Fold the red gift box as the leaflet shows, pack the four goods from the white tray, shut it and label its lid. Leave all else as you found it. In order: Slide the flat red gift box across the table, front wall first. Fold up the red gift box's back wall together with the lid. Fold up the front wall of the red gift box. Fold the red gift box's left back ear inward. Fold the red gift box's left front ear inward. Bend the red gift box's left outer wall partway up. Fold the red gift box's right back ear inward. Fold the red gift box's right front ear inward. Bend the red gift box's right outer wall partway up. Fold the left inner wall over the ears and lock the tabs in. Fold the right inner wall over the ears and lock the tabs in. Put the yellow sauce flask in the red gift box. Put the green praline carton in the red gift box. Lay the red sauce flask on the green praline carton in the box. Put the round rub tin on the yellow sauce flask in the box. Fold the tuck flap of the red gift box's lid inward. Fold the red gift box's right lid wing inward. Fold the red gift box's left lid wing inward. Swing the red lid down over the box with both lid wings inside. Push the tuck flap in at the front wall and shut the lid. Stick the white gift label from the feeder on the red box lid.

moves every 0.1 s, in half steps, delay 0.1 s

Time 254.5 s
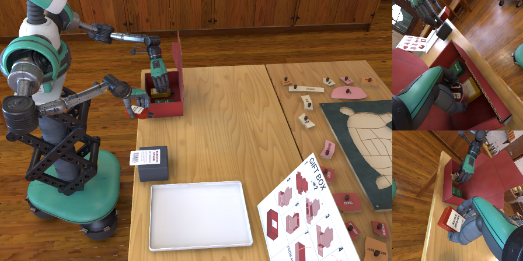C542 R441739549516599494537500593047t516512625i521574626m504575626r488576621l473571609e365683473 L458761622517599502490500599050t515489625i520425626m504423626r487429621l473428609e383725691

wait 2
Lt500493500i500503500m500503500r500501500
Lt500501500i500501500m500501500r500501500
Li500499500m500499500r500499500l500499500
L498500501t500501500i500498500m500498500r500498500l500498500
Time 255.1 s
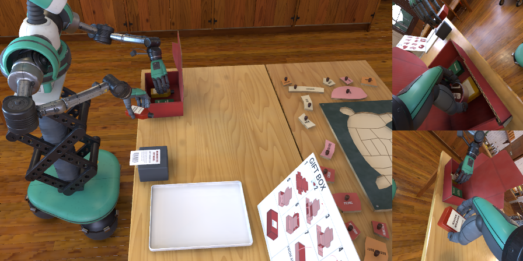C542 R441739549516599494537500593047t516512625i521574626m504575626r488576621l473571609e365683472 L458762622517598502489500599054t515492625i520424626m504421626r487428621l473427609e382726691

Lt500501500i500497500m500497500r500497500l500497500
Lt500502500i500497500m500497500r500497500l500496500
Lt500506500i500489500m500491500r500487500l500487500
Lt500504500r500486500l500485499
Lt500501500r500489500l500489499
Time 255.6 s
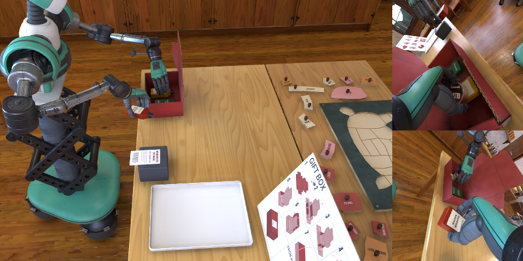C542 R441739549516599494537500593047t516512625i521574626m504575626r488576621l473571609e365683472 L458762622517598502489500599067t515496625i521414626m504413626r487416622l473414609e382726691

hold
hold
hold
L500474500
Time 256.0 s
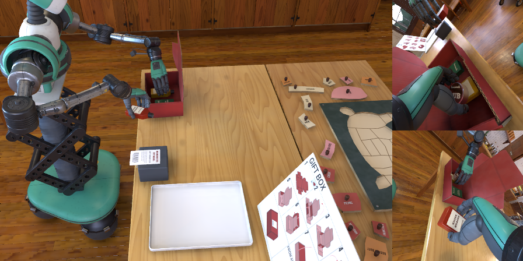C542 R441739549516599494537500593047t516512625i521574626m504575626r488576621l473571609e365683472 L458762622517598502489500599068t515495625i521412626m504412626r487412622l473409609e382726691

L498430501
L496396508500496500500
L489390518498488501500
R503498510500496500500 L483398530497474502500
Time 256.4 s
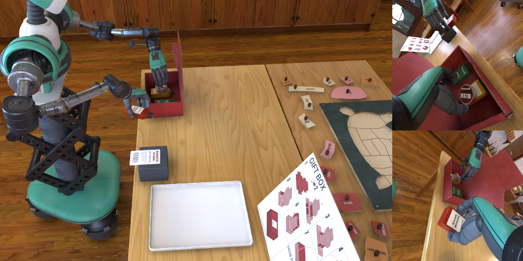C542 R441739549516599494537500593047t516512625i521574626m504575626r488576621l473571609e365683472 L457744623517598502486501599068t515495625i521412626m504412626r487412622l473410609e385720694

R510500530500488500500 L479410538494458505500
R522500556500478500500 L478422541491446504500
R531500579500468500500 L478432541491444504500
R536500595500464500500 L478438541494446505500
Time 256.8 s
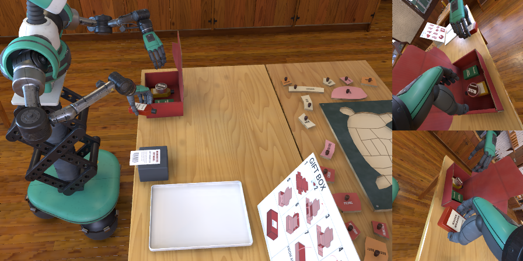C542 R444739557516599496526499597047t516512625i520574626m504575626r488576621l473571609e371696475 L453728631515599502457505590068t515495625i521412626m504412626r487412622l473410609e381717700

R537500600499460498500 L477442542494448505500e478474534
R535500601499462498500 L477444542494450505500e480472533
R535502601500466500500 L475444541492450503500
R537508603502476499500 L475442541492450503500
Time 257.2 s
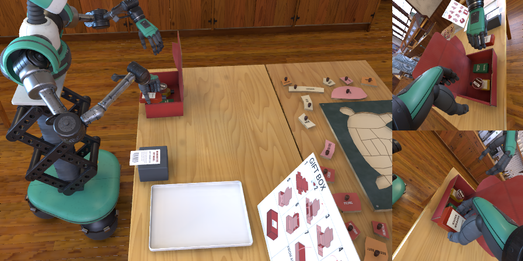C542 R452740578517599500498500600047t516512625i520574626m504575626r488576621l473571609e390715493 L448716639511599502427507568068t515495625i521412626m504412626r487412622l473410609e377712707

R538518601502488499500 L477442542492450506500
R531538582 L478444541492450506500
R518566551 L477444540494450505500
R507580522 L480456530495462504500
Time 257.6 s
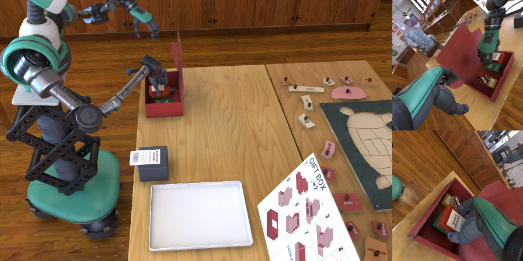C542 R460748598516599502489500599047t516512625i520574626m504575626r488576621l473571609e403721513 L443703649507600499406507532068t515495625i521412626m504412626r487412622l473410609e374706712

R501578504 L489476516498480501500
R499560498 L497494502
R499540498
R500520500
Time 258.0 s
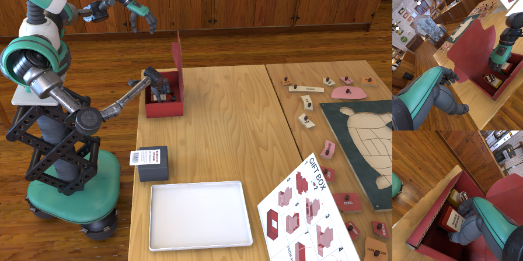C542 R460760598517599502490500599047t516512625i520574626m504575626r488576621l473571609e401725514 L441700651507600499403507524068t515495625i521412626m504412626r487412622l473410609e374704713

R500506500
hold
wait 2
Rt500506500i500496500m500498499r501500500 Lt500495500i500504500m500506500r500506500l500505500
Rt500501500i500499500m500499500r500499500 Lt500489500i500509500m500511500r500511500l500511500
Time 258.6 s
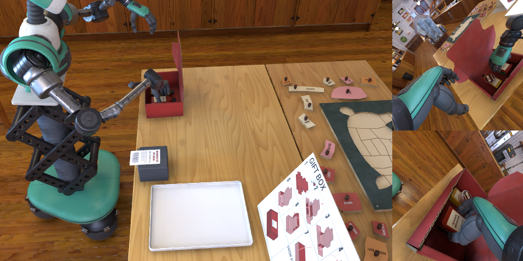C542 R460762598517599502490499600047t516512625i520574626m504575626r488576621l473571609e400726514 L441700651507600499403507524068t515495625i521412626m504412626r487412622l473410609e374704713

Rt500499500i500501500m500501500r500501500l500501500 Lt500489500i500510500m500512500r500511500l499511500
Rt500499500i500502500m500502500r500502500l500502500 Lt500491500i501504500m500506500r500505500l499504500
Rt500498500i500503500m500503500r500503500l500503500 Lt500497500i501504500m500503500r500503500l500502500
Rt500498500i500503500m500503500r500504500l500504500 Lt500501500i500502500
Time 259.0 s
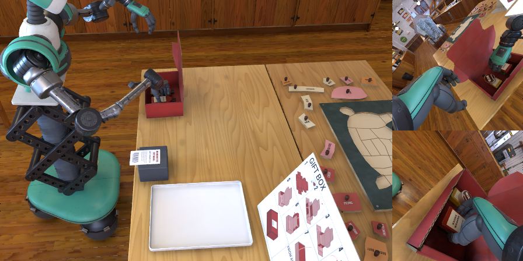C542 R460762598517599502490500600051t516510625i521576626m504576626r488577621l473572609e400726514 L441700651507600499403507524046t515484625i521422626m504424626r487423622l472421609e374704713

Rt500495500i500509500m500509500r500508500l500511500 Lt500495499i500506499m500502499
Rt500497500m500507500l500514500 Lt500499500i500502500m500500499
Rt499500500
Lm500499500
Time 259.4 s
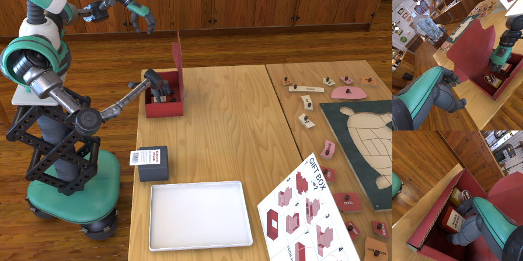C542 R460762598517599502490500600063t516506625i521584626m504584626r488584621l472584610e400726514 L441700651507600499403507524040t515481624i521426625m504425625r487424622l473422609e374704713

Rt500502500
hold
Re507484490
Re517464480
Re519454476
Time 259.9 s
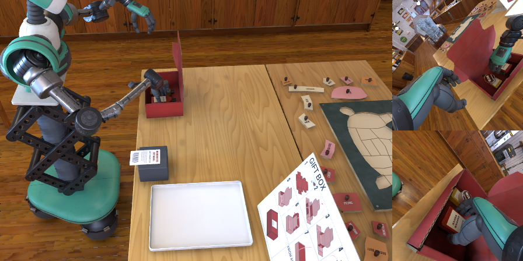C542 R460762598517598502490500600062t515508625i521585626m504585626r488586621l473588609e401724513 L441700651507600499403507524042t515482625i521425626m504425625r487424622l473422609e374704713

Re520452477
Re518450481
Re518450484
Re518450487
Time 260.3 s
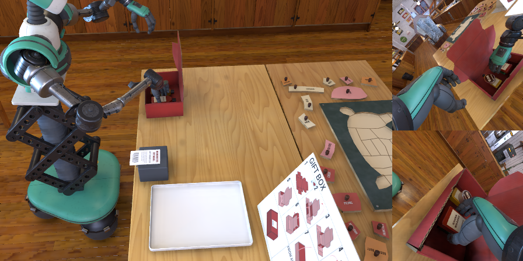C542 R460762598517598502490500600062t515508625i521585626m504585626r488586621l473588609e405714509 L441700651507600499403507524042t515482625i521425626m504425625r487424622l473422609e375705713

R499476498e514454489
R500432500e512458489
R499412498507508502500e501466482 L510494483500498500500
R492424493520522510500 L529486451500494500500
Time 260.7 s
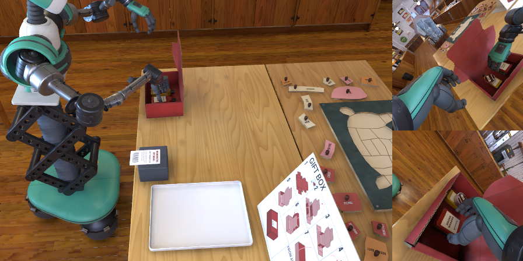C542 R460753598517598502491499600062t515508625i521585626m504585626r488586621l473588609e408704506 L442700651507600499403507524042t515482625i521425626m504425625r487424622l473422609e374704713

R492442486534536515500 L543476428500490500500
R487460480543548518500 L548476417500488500500
R484466482548554521500 L549476419502488499500
R482470483548556521500 L550474423500488497500
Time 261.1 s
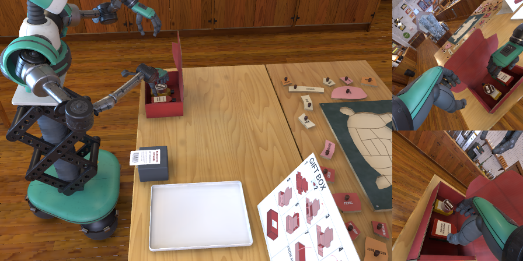C542 R458742596510597523520475595062t515508625i521585626m504585626r488586621l473588609e401703496 L450696636506600499402506517042t515482625i521425626m504425625r487424622l473422609e389702702

R482472486547554520500 L551470432499488498500
R486470488547552520500 L555470439499488498500
R488472491544550519500 L558470447499490498500
R489474496540544517500 L557472460502490499500
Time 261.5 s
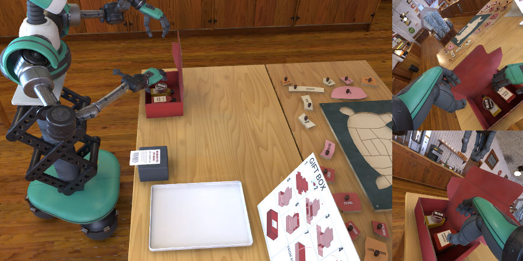C542 R455735594513584553562451562062t515508625i521585626m504585626r488586621l473588609e386702484 L463689621506600500400506508042t515482625i521425626m504425625r487424622l473422609e403693683

R488474501538540517500 L558472471502492499500
R494476505539542519500e456568505 L566476481499492498500
R501474512542548519500e454596525 L575482487499492498500e514456465
R508474517546552518500e449624553 L584490495499492498500e510450470
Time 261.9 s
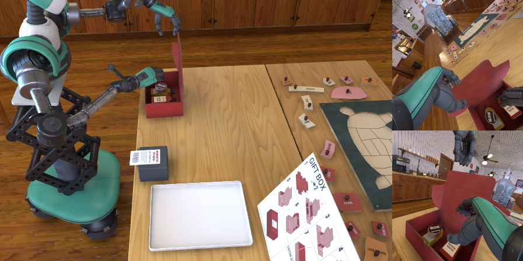C542 R453729595520570568580448531062t515508625i521585626m504585626r488586621l473588609e379709483 L475685616506600500400506502042t515482625i521425626m504425625r487424622l473422609e407687675

R512476519547554520500e443644585 L590498503499494498500e509458466
R514482519548556521500e438648618 L588516504
R518484524548558521500e438636648 L578536501
R518488527550558523500e441612671 L558552497
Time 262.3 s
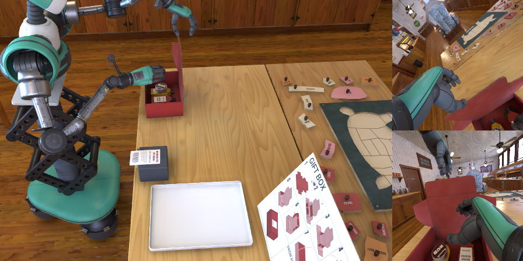C542 R457724599540549577589458481062t515508625i521585626m504585626r488586621l473588609e368736499 L493686615506600500400506499042t515482625i521425626m504425625r487424622l473422609e409679666

R517488530550558523500e454580672 L527560492
R518488534548556521500e483544648 L503550490
R517488537547554520500e517518620 L496526495
R521488542539544516500e543502588
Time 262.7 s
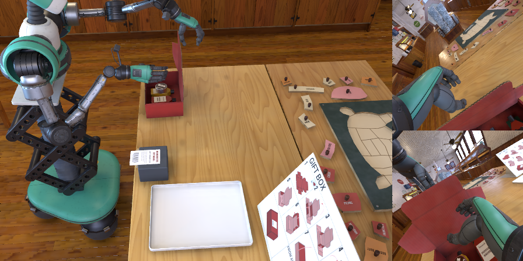C542 R462721604565531570576487436062t515508625i521585626m504585626r488586621l473588609e359754531 L498696613506600500400506499042t515482625i521425626m504425625r487424622l473422609e409682663

R526492545e558490551 L500502500
R533496548505506504500e565484524 L500500500
R535500546e565480514
R527498537500500500500e550482510
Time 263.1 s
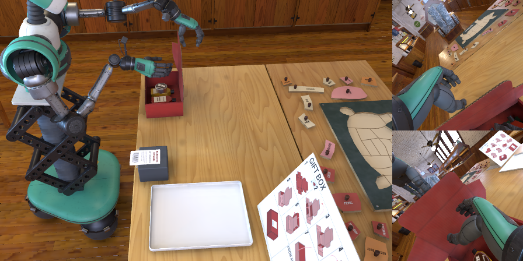C542 R469720614573526563565500424062t515508625i521585626m504585626r488586621l473588609e373751544 L498697613507600500400507499042t515482625i521425626m504425625r487424622l473422609e409683663

R513498520e525490504
hold
hold
hold
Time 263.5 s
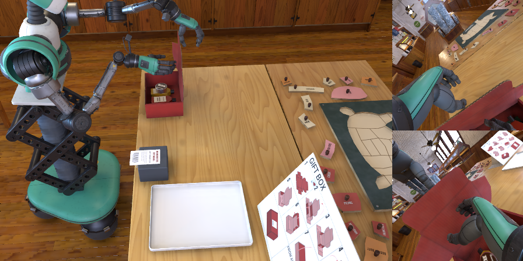C542 R471720617573526563565500424062t515508625i521585626m504585626r488586621l473588609e377750545 L498697614507600500400507499042t515482625i521425626m504425625r487424622l473422609e409683663

R513496498t500504500i500497500m500495500r500495500l500496500e517494492 L487500500
R523494498t500510500i500491500l500490500e526490491 L472500496500498503500
R519496496i500491500m500495500r500495500l500494500 L451502494
R509498496t500503500i500496500m500495500r500495500l500497500 L435504493
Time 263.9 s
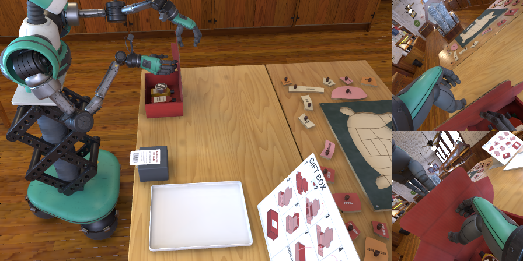C542 R474719616573526563565500424050t515514625i521579626m504581626r488581621l473580610e380749544 L494697613506600500400506498042t515482625i521425626m504425625r487424622l473422609e409684665

R502498496t500499500i501499500m500498500r499495500l500498500 L432512493
R503498498t500506499i501498500m500498499 L442522493t500503500
R508498497t501516497i501496499m500496499 L458532494t500505500
R508500497t500501500i501507501m500498500 L469540496t501508500
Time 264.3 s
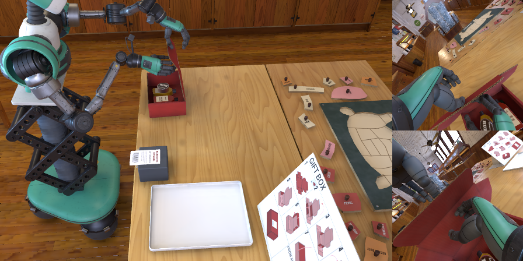C542 R474719615573526563565500424033t516523624i520566624m504576625r487576621l473578610e380749543 L480700612506600500400506498035t514475624i521425626m504425625r487424622l473422609e407691673

R505512496505500494500i501511502 L480544497t501510501
R502528496509498488500t499493501i501514502 L489544498t501512501
R500540493510498487500i501515502 L499542498t501513501
R499542486510498490500i501514502 L503536498t500513501
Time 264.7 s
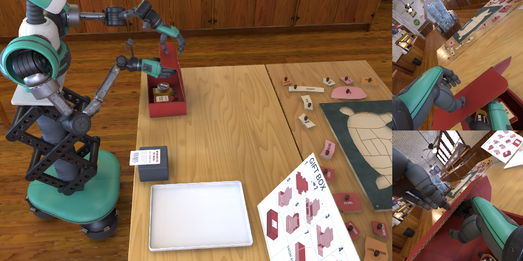C542 R474722614574519564566500425038t515519624i521570624m504575625r487576621l473578610e378750541 L477707612506600500400506498037t515477623i521425626m504425625r487424622l473422609e406695675

R497532452507500492500i501513501e471504447 L504528499
R493522413502500499500e468498417 L504520499t501509502
R492510392497496502500i500509500e469486396 L506516501
R492504386490490507500e476472381 L506516501t500502501
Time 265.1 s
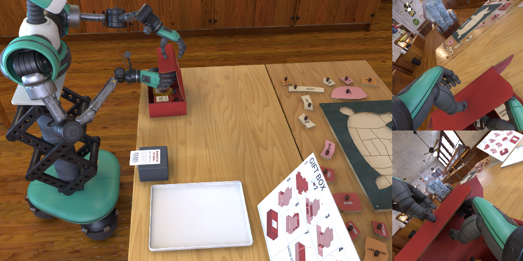C542 R472728602574515565566500425044t515519624i522581626m504575625r487576621l473578610e371751531 L478711611505600500400505498049t515489625i521425626m504425625r487424622l473422609e405697675

R496494388485482514500i500498500e491446364 L506514501t500497500
R500486390480476517500i500493500e500416353 L507516502t500493500
R502480389477474520500i499492500e500384350 L508516501t500492500
R504482392477474520500e499360361 L508518501t500491500
